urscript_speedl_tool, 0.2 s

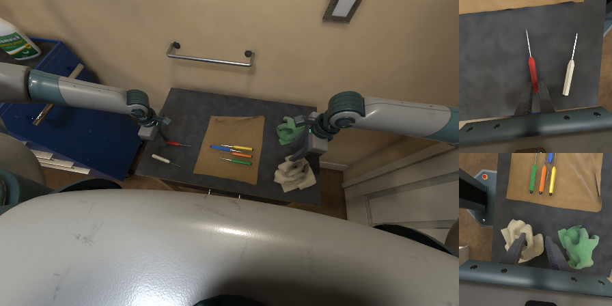R 245 588 272, -14 99 3, 19 0 98, 51. L -302 694 373, -1 100 0, -16 0 -99, 14. Base. Camera 1470, 0 91 41, 100 0 0

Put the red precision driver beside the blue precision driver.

speedl(in_tool([0.000, 0.000, 0.000, 0.00, 0.00, 0.00]), a=5) # right
rq_move(154) # right
speedl(in_tool([-0.001, 0.000, -0.055, 0.00, 0.00, 0.00]), a=5) # left
rq_move(254) # left
set_base([0.000, 0.000, 0.00])
